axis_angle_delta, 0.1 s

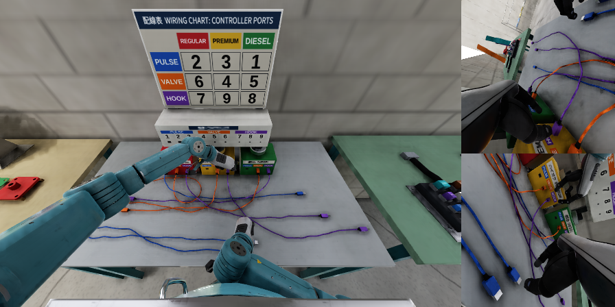R 287 -74 62, -2 -42 -91, 100 -4 0, 15, tips 15 26 124, 15 68 125, 7 43 74. L 556 16 111, 40 -7 -91, 18 98 0, 16, tips 15 -25 125, 15 -69 125, 6 -43 74. Base. Head 0 46. Camera 119 0 663, 69 0 -72, 0 -100 0

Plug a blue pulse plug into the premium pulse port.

right position: -0.1 -0.1 -2.2; rotation: 0.00 0.00 -1.00 0.5; gripper: 1.1; thumb: 0.0 0.1 0.0; index: 0.0 -0.1 0.0; middle: 0.0 0.0 0.0
left position: 0.0 0.0 0.0; gripper: 1.6; thumb: 0.0 0.0 0.0; index: 0.0 0.0 0.0; middle: 0.0 0.0 0.0
base: 0.0 0.0 0.0
